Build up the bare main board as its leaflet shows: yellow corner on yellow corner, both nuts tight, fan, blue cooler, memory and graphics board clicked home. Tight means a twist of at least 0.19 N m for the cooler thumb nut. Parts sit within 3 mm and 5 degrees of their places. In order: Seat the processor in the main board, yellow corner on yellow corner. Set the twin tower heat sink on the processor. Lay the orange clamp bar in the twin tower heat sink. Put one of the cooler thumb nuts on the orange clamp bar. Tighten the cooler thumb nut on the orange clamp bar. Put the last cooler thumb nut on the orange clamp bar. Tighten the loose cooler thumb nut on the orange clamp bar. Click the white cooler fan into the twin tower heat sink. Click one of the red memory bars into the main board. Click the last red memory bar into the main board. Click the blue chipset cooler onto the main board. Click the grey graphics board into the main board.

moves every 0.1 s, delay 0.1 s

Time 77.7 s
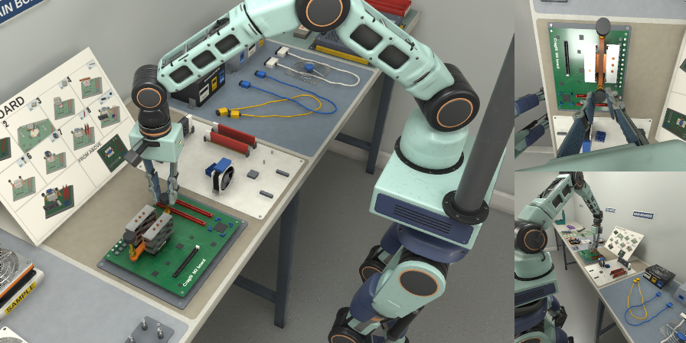C543 R449720469499600500405499531024e526607475

R499500499500554501500
R499500499500533500500
R499500499500512500500
hold
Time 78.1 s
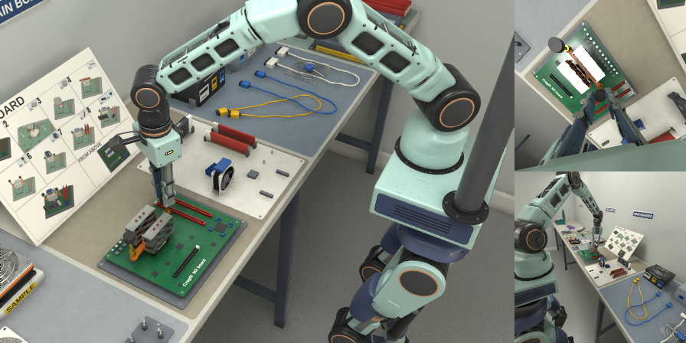C543 R449720469499600500441499581024e526607470

hold
R499500499500475500510
R499500499500450500508
R500500499500440500500
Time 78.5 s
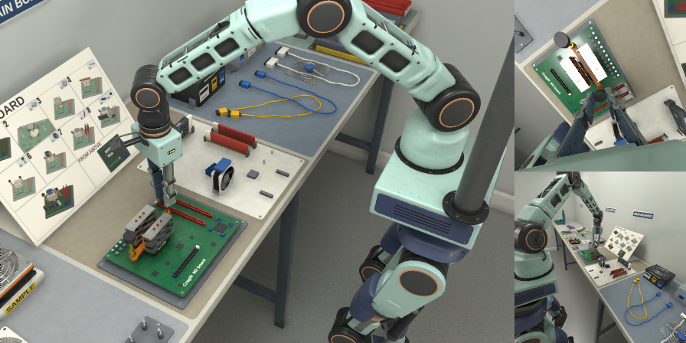C543 R449720469499600500424499565028e526607471

R501500500500440500500
R501500501500440500500
R500500501500440500500
R500501500500440500500
